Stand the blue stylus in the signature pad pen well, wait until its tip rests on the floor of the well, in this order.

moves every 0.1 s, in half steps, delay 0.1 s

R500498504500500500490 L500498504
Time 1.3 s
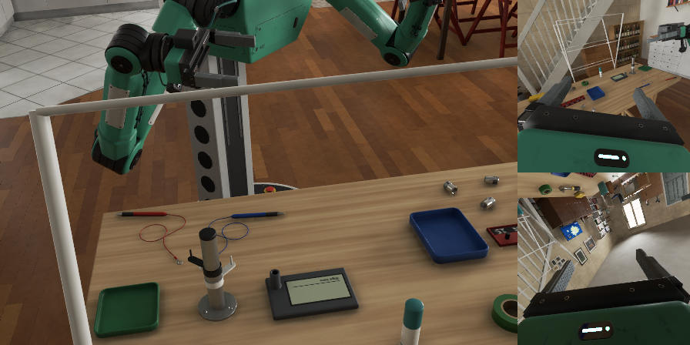C532 R491580470597507478524474594110e407650526 L591577547467507406411530533110e606643659

R498512500499500506500
R496532496497498514488
R497554494496496524500
R495570489497494532489
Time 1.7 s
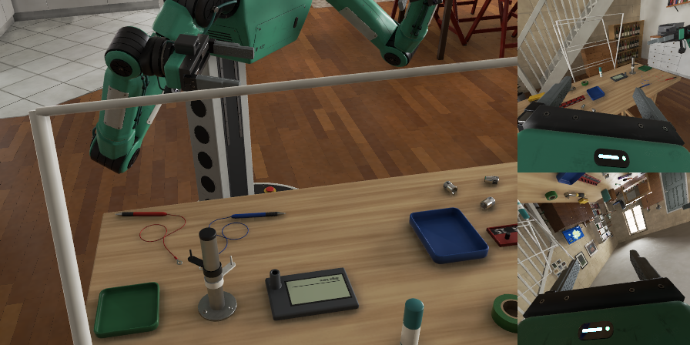C532 R491585469597514478524477594090e406650527 L592577547467507406411530533110e606643659

R493580487496494536500
R495580489494492538490
R495580491494492538500
R495576493496492538490
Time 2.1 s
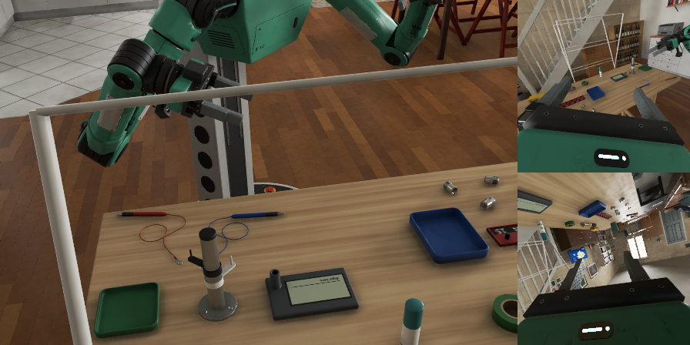C532 R490605466589541483523488596069e398644528 L592577547467507406411530533110e606643659

R495578493496490538500
R495576493496488536489
R494574495496488536500
R496572496496488536490
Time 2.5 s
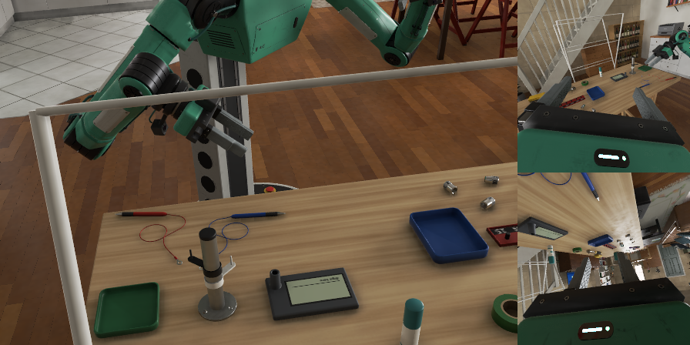C532 R488622464576564489517496598048e392637525 L591577547467507406411530533110e606643659

R496570498498488536500
R496570498498488536500
R496568500499486534500
R496566502501486534500
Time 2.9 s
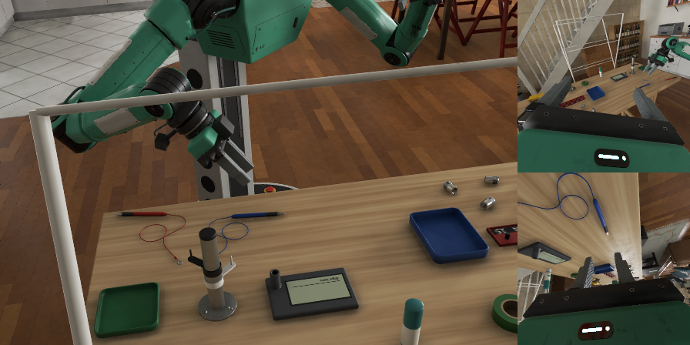C532 R488638463557582495507500600038e389628518 L592577547467507406411530533110e606643659

R498560502501486532500
R498550502501488528500
R500540502500492518500
R502532502499496508500
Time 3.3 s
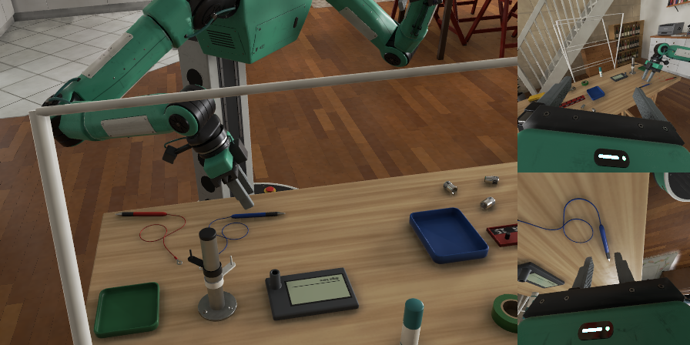C532 R488649463540591501499500600038e389621511 L592577547467507406411530533110e606643659

R502520504
hold
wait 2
R500498502
hold
